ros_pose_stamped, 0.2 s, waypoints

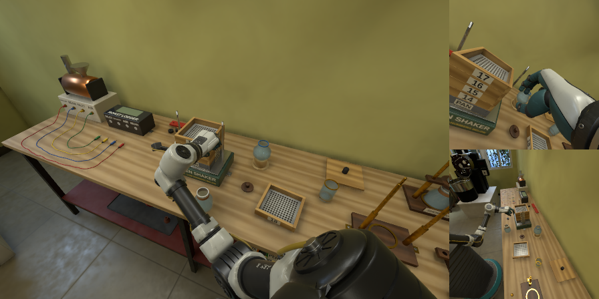R 522 -405 243, 19 -49 -85, 32 -79 53, 26, tips 15 26 125, 24 67 126, 7 68 125, -10 40 66, -22 39 59. Base. Head -42 40. Camera 60 -60 730, 56 -51 -65, -67 -74 1
pose: {position: {x: 0.5216, y: -0.4049, z: 0.2427}, orientation: {x: 0.944, y: 0.182, z: 0.048, w: 0.270}}
gripper: {position: 0.0263}
thumb: {thumb_x: 0.0150, thumb_y: 0.0262, thumb_z: 0.1246}
index: {index_x: 0.0238, index_y: 0.0673, index_z: 0.1256}
middle: {middle_x: 0.0067, middle_y: 0.0678, middle_z: 0.1254}
ring: {ring_x: -0.0098, ring_y: 0.0402, ring_z: 0.0660}
little: {little_x: -0.0217, little_y: 0.0393, little_z: 0.0594}
base: {forward: 0.0000, left: 0.0000, turn_left: 0.000}
head: {pan: -0.733, tilt: 0.698}

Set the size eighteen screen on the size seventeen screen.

pose: {position: {x: 0.4680, y: -0.4128, z: 0.2295}, orientation: {x: 0.947, y: 0.174, z: 0.045, w: 0.265}}
gripper: {position: 0.0266}
thumb: {thumb_x: 0.0149, thumb_y: 0.0258, thumb_z: 0.1246}
middle: {middle_x: 0.0067, middle_y: 0.0679, middle_z: 0.1256}
ring: {ring_x: -0.0099, ring_y: 0.0403, ring_z: 0.0661}
little: {little_x: -0.0211, little_y: 0.0395, little_z: 0.0586}
